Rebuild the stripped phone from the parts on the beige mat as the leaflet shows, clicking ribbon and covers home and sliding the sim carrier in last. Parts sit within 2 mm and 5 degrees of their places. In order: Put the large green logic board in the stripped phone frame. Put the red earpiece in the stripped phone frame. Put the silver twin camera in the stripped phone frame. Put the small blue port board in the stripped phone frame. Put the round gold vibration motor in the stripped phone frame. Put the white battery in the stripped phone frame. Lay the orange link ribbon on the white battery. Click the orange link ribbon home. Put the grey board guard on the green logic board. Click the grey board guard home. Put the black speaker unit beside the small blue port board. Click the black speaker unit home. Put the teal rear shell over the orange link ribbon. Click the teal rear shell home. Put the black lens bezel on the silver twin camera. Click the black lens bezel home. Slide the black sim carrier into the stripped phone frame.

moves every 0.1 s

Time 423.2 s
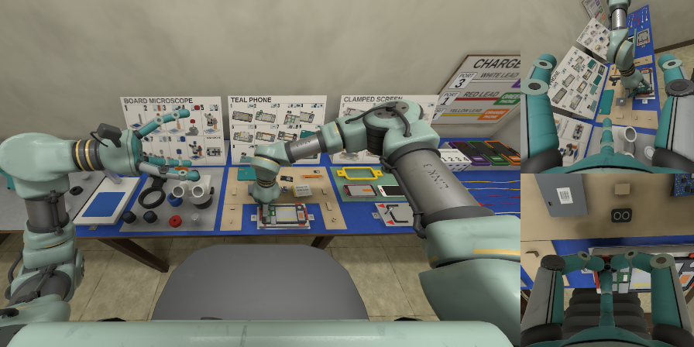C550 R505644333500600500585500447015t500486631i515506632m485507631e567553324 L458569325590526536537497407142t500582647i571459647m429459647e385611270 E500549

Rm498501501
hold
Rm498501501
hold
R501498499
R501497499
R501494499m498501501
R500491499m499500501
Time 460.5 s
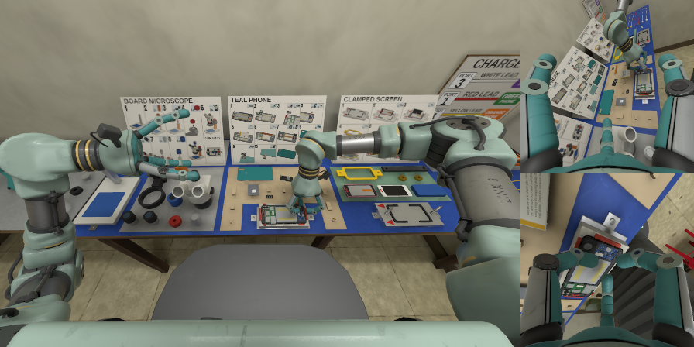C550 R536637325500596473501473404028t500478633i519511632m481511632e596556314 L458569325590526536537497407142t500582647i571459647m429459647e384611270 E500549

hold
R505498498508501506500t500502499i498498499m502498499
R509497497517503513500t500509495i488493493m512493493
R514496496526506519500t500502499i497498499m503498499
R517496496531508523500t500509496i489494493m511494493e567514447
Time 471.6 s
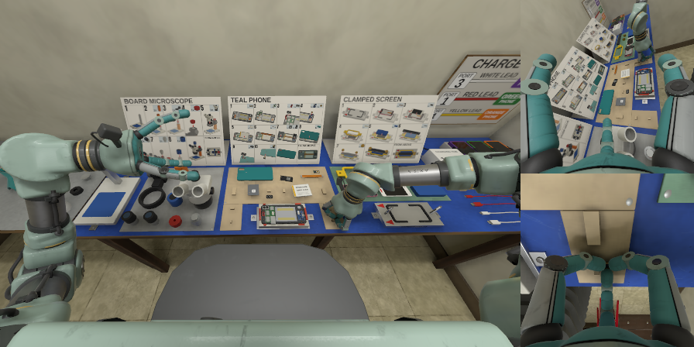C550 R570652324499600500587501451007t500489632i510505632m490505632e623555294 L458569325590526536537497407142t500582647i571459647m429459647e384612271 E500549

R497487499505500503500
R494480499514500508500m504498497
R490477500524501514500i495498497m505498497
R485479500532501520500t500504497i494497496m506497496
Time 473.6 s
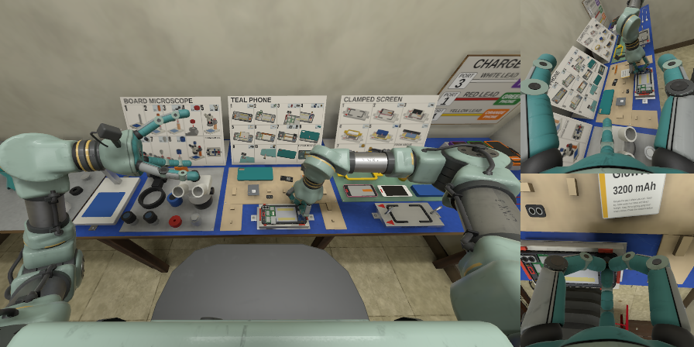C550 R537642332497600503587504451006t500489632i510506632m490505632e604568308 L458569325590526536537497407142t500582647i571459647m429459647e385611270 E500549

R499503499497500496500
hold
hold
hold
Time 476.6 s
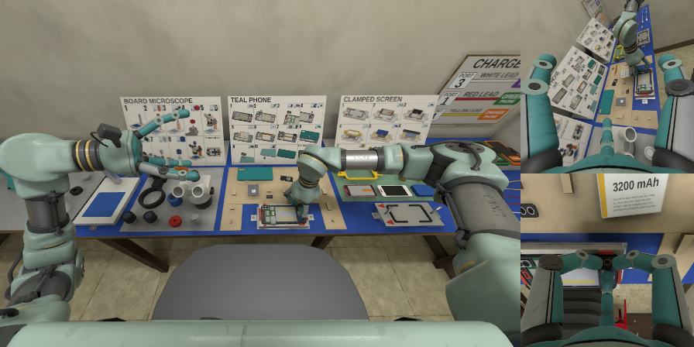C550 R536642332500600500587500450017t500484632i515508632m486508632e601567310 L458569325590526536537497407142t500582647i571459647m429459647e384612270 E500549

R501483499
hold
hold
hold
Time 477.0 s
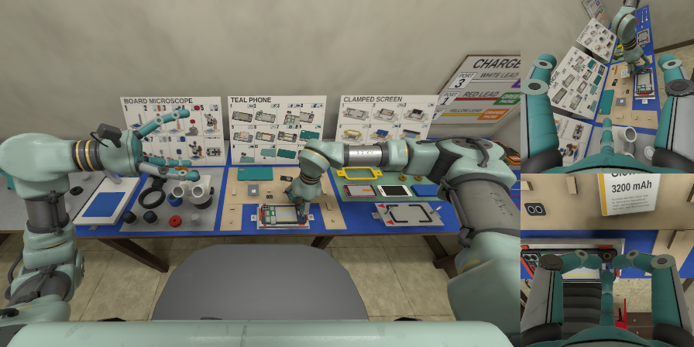C550 R536638332500600500587500450018t500483633i515508633m485508632e602565311 L458569325590526536537497407142t500582647i571459647m429459647e384612270 E500549

R500498499
hold
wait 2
R502495502507505504500t500492500i507504500m493504501
R505492506514510508500t500484501i514508502m485508502
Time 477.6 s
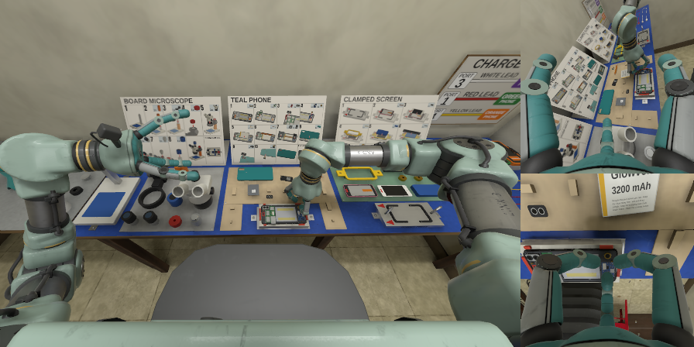C550 R536638332498600503586503448026t500478633i518510633m482510633e602565310 L458569325590526536537497407142t500582647i571459647m429459647e384612270 E500549

R508491511519519511500t500483506i520512511m480512512
R509492515520526513500t500481513i516510512m483510513
R509495518516532514500i511506509
R510498521510536514500
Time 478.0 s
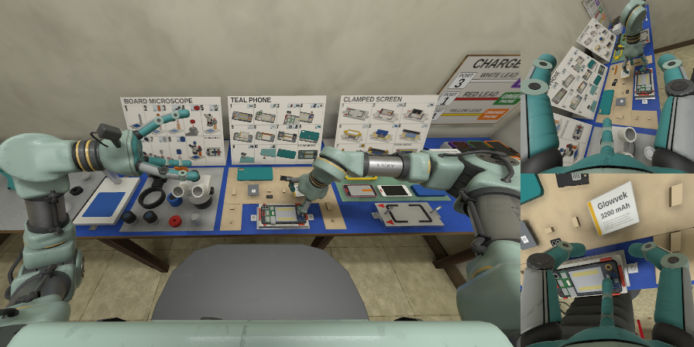C550 R538636338489596525566526429070t500457646i537522645m462522646e611569304 L458569325590526536537497407142t500582647i571459647m429459647e384612271 E500549

R510501523501538511500
R510504524493538507500
R508508524484536501500
R507512522478532498500
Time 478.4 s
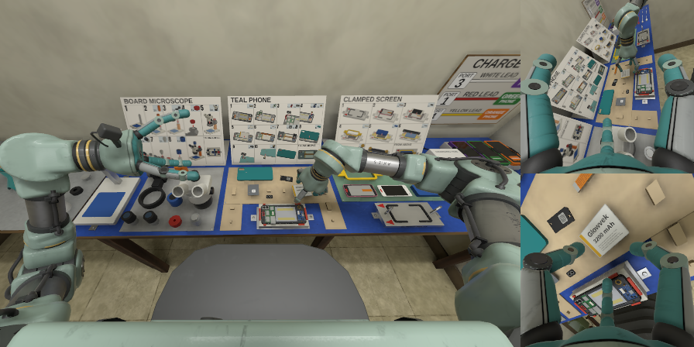C550 R542638346492598521530522407072t500456646i538522646m462522646e610573303 L458569325590526536537497407142t500582647i571459647m429459647e384612271 E500549

R505515518478525495500
R504516513481517495500
R502511507487510496500
R501506503
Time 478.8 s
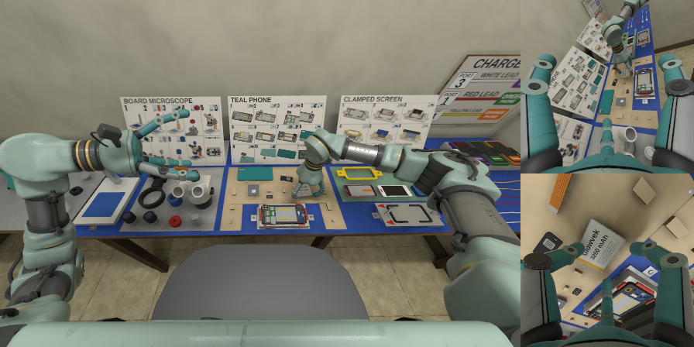C550 R543643349499600501512501401072t500456646i538522646m462522646e602574309 L458569325590526536537497407142t500582647i571459647m429459647e384611270 E500549

hold
hold
hold
hold
Rt500484500
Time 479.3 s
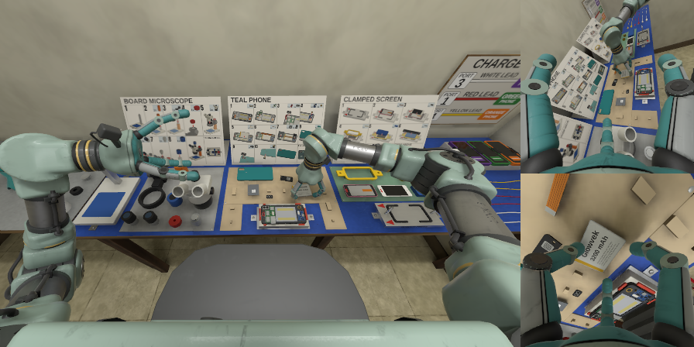C550 R543643350500600500511500401072t500455646i538522646m462522646e600574309 L458569325590526536537497407142t500582647i571459647m429459647e384612270 E500549

hold
Rt500488500
hold
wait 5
R501501499
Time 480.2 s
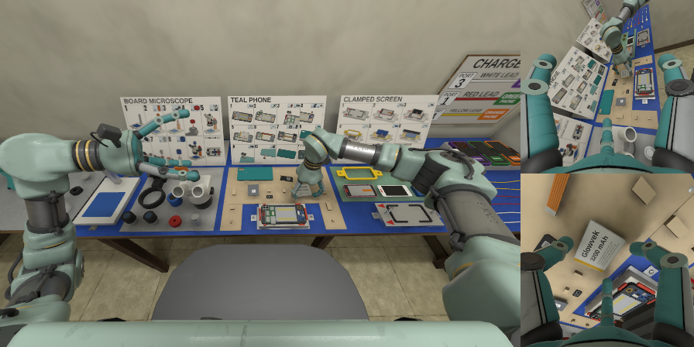C550 R543643350500600500511500401082t500440647i538522646m462522646e600574309 L458569325590526536537497407142t500582647i571459647m429459647e384612270 E500549

R501505499
R501507499
R501507499
hold
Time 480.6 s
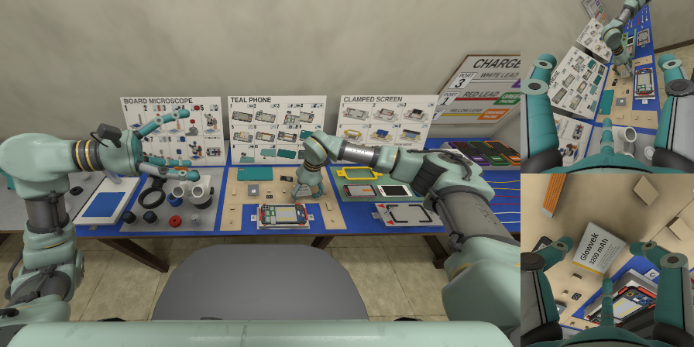C550 R543645350500600500511500401082t500440647i538522646m462522646e600575309 L458569325590526536537497407142t500582647i571459647m429459647e384612270 E500549

R500502499
hold
hold
hold
R501499499t500513500i491495500m508495500
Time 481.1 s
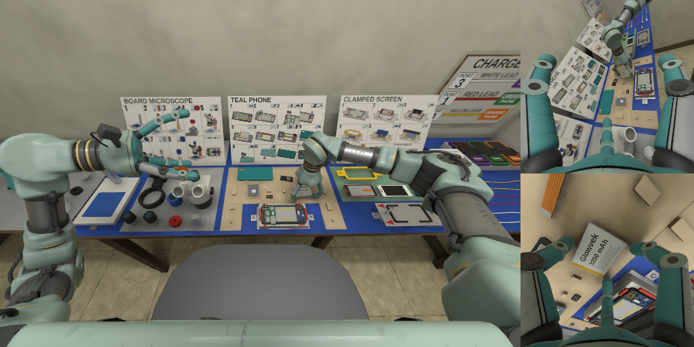C550 R543646350500600500511500401082t500440647i538522646m462522646e600575309 L458569325590526536537497407142t500582647i571459647m429459647e384612270 E500549

Rt500515500i486492501m514492501
Ri486492501m514492501
Rt500507500i486492500m514492500
Rt500509499i486491499m515490498
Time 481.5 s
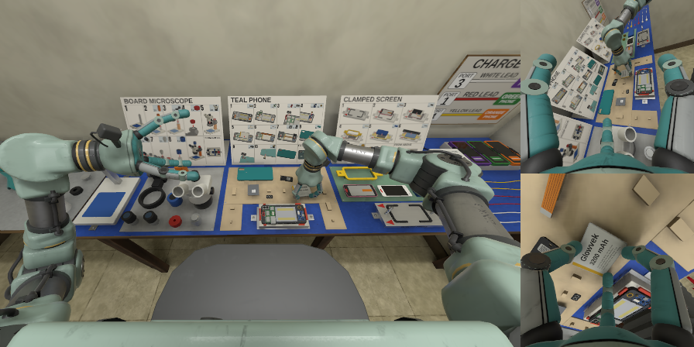C550 R543646350500600500511500401054t500453647i525515648m475516648e600575309 L458569325590526536537497407142t500582647i571459647m429459647e384612271 E500549

Rt500510499i486490498m515489497
Ri485488495m515487494
Rt500510499i488487494m511486493
Rt500511498i493487493m506486493
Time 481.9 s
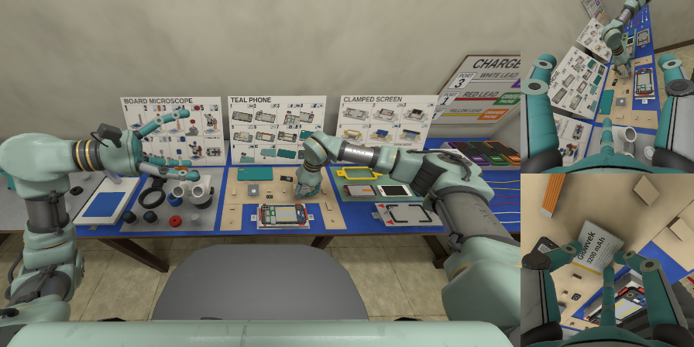C550 R543646350500600500511500401038t500452647i513510647m488510646e600575309 L458569325590526536537497407142t500582647i571459647m429459647e384612271 E500549

Rt500515497i503490495m497489495
hold
hold
hold
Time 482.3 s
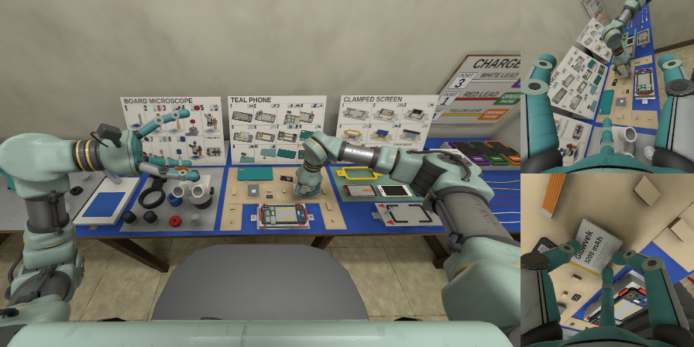C550 R543646350500600500511500401040t500450647i514509644m486509644e600575309 L458569325590526536537497407142t500582647i571459647m429459647e384612270 E500549

hold
R500499498501500500500
R501490496504500502500
R501481492509500503500
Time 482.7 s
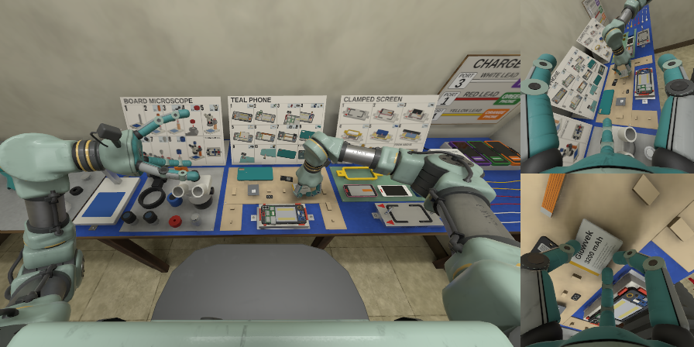C550 R543645349499600502511502401040t500450647i515509644m485509644e601575309 L458569325590526536537497407142t500582647i571459647m429459647e384612270 E500549

R502476484520501507500
R501476475529502511500
R498482471528502512500
R495485473521502511500
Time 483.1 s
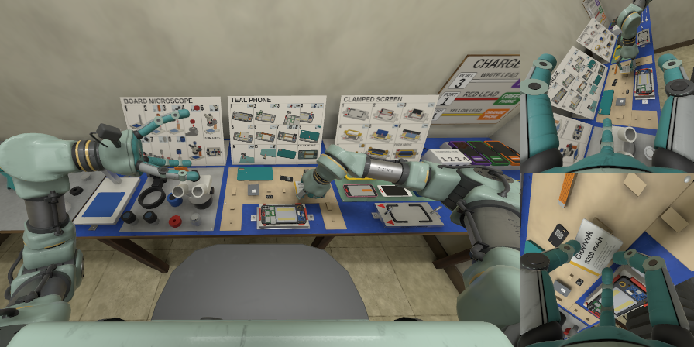C550 R543638343490595529507530405040t500450647i515509644m485509644e612576300 L458569325590526536537497407142t500582647i571459647m429459647e384612271 E500549

R492490476514502509500
R491493478510502507500
R490494479509501506500e508500492
R490494479509501506500e505477503
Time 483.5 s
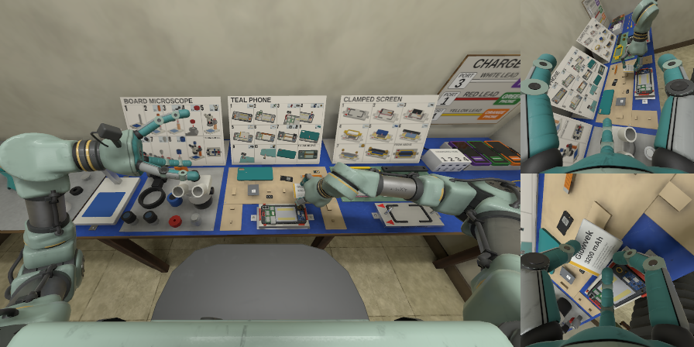C550 R540636337483590541503542409040t500450647i515509644m485509644e617579294 L458569325590526536537497407142t500582647i571459647m429459647e384612270 E500549

R482494472499502503500e491464521
R470495463484503499500e469466538
R460497460471503492500e445473551
R457500463464503485500e431483554
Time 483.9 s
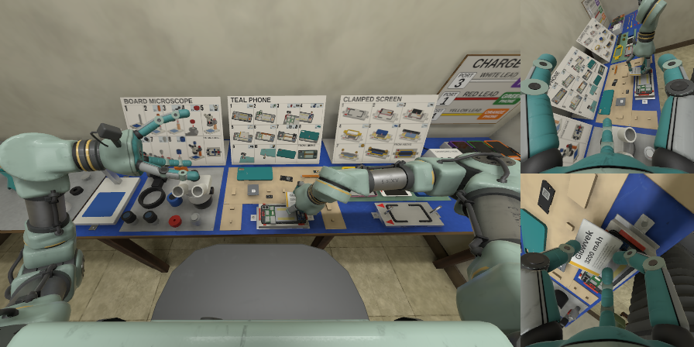C550 R530635326486595527500527404040t500450647i515509644m485509644e610569304 L458569325590526536537497407142t500582647i571459647m429459647e384611271 E500549

R464503472467502484500e433488545
R475507480476501487500e450499529
R487507488486501493500e470501515
Re486502506
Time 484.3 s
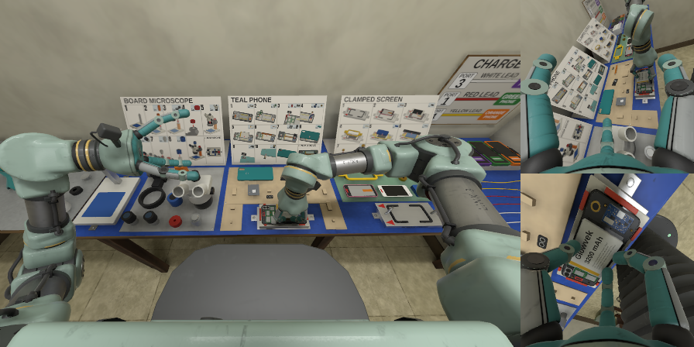C550 R523638319499600501501501400040t500450647i515509644m485509644e594567315 L458569325590525536537497407142t500582647i571459647m429459647e385611270 E500549

R500502497498500499500
hold
hold
hold
hold
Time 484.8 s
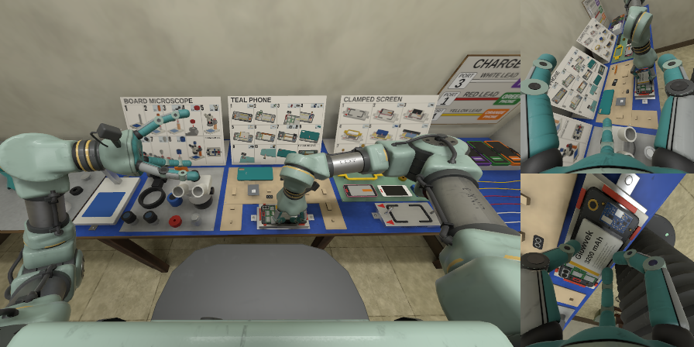C550 R523638319500600500501500400040t500450647i515509644m485509644e592567315 L458569325590526536537497407142t500582647i571459647m429459647e384611270 E500549

hold
R501501498502500500500
R501503498504499500500
R501505497505499500500
R501506497504499501500
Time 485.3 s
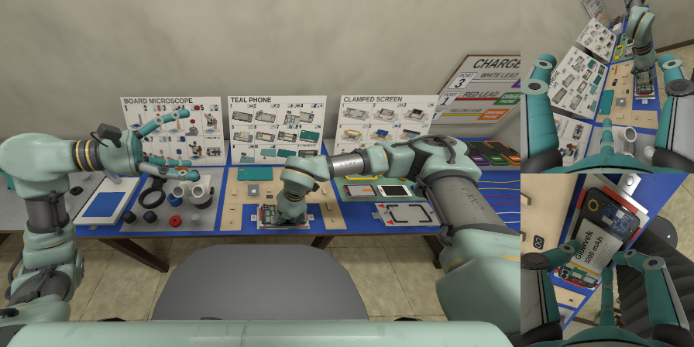C550 R523639319500600503501503400040t500450647i515509644m485509644e592568315 L458569325590526536537497407142t500582647i571459647m429459647e384612270 E500549

R501506498503499501500
R501506499
R501504499501500500500
hold
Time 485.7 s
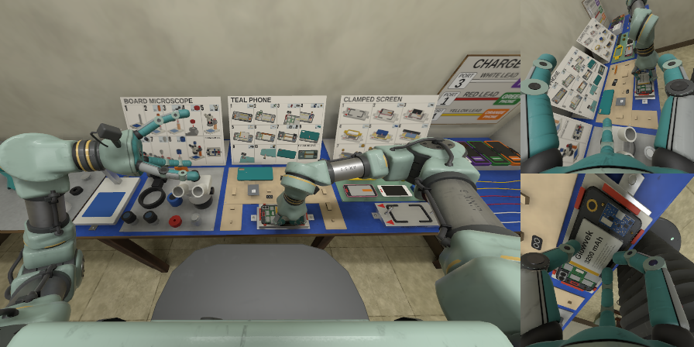C550 R523641319499600506502506400041t500450647i515509644m485509644e592569315 L458569325590526536537497407142t500582647i571459647m429459647e384612270 E500549

Rt500509499i509504505m491505505
Rt500514499i511505506m489506506
Rt500518498i512506506m487507506
Rt500519497i515505505m484506505
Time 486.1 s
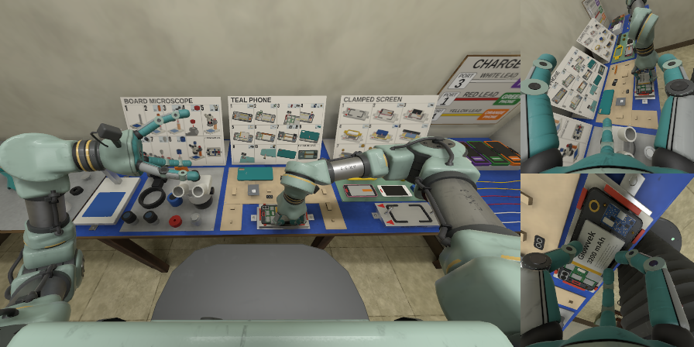C550 R523641319499600506502506400043t500454647i517513646m483513646e592568315 L458569325590526536537497407142t500582647i571459647m429459647e384612271 E500549

R501504497499500500500t500519497i518503505m482503505
R501507497498501501500t500517496i519500504m481499504
R502508498498502501500
hold
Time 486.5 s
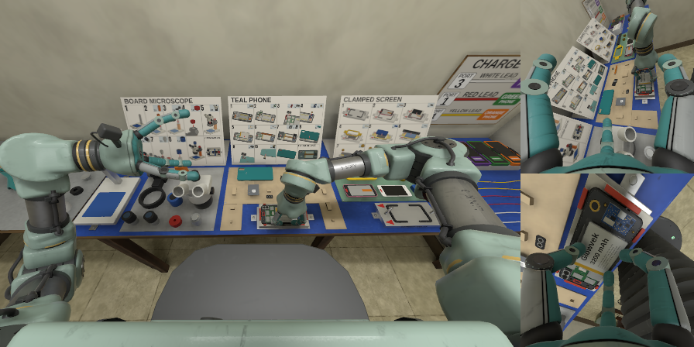C550 R523640320499600505501505400050t500458647i522516648m476517648e593569315 L458569325590526536537497407142t500582647i571459647m429459647e384612271 E500549

hold
Rt500496500i497494498
Rt500494500i495490497
Rt500493500i493487496
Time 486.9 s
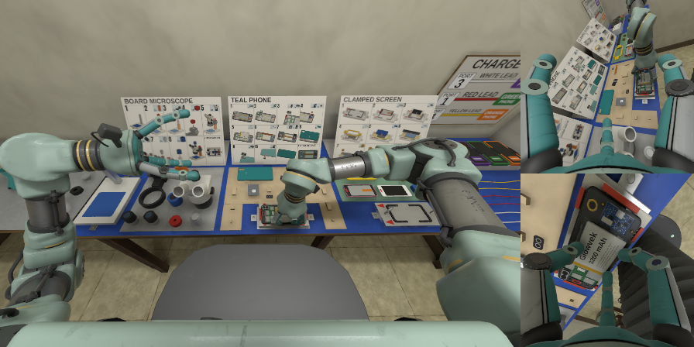C550 R523640319498600504500504400050t500454647i521512647m475514648e593569315 L458569325590526536537497407142t500582647i571459647m429459647e385612271 E500549

R501508500500501500500i492488496
R501510502499502502500t500501500i497496499
R500512503499503504500t500504500i500502501
Ri504507502
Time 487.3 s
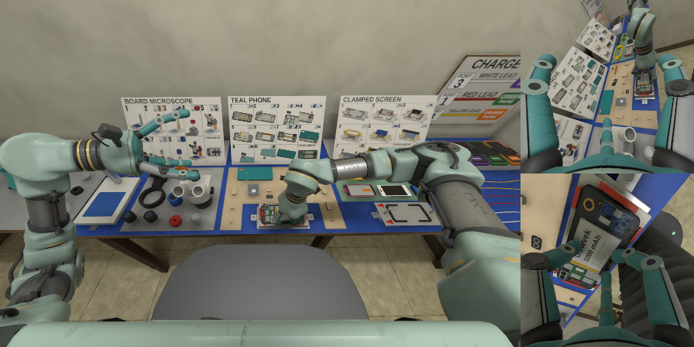C549 R523641319495600503499503400047t500452647i516507645m475513647e595570314 L458569325590526536537497407142t500582647i571459647m429459647e384612271 E500549

Rt500503500i507511503
R501511501t500504500i510513504
Rt500504500i512515505
Ri512514505
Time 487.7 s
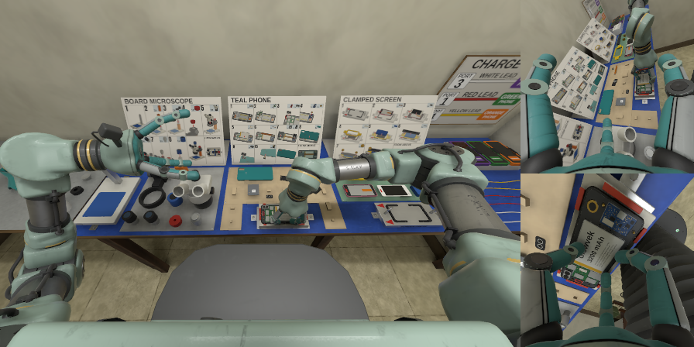C549 R523641320492600503498503400048t500456647i518511645m471514648e596571313 L458569326590526536537497407142t500582647i571459647m429459647e384612271 E500549

Rt500501500i512512505
Ri506505503m496499501
Rt500499500i500499500m500499500
Rt500497500i501500500m499501500
